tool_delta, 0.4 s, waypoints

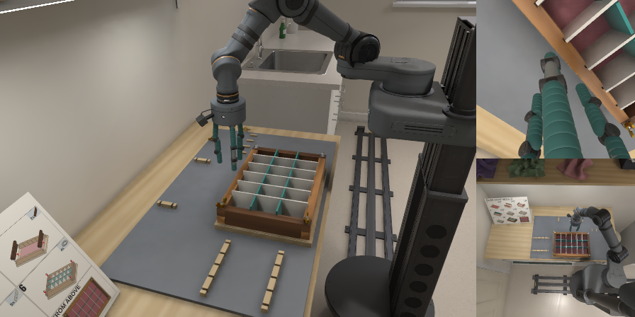R -41 561 954, 0 100 0, 96 0 -27, 59. Base. Camera 671, -2 50 86, 100 3 0

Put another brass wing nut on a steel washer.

R609483515500500550500 B500500500
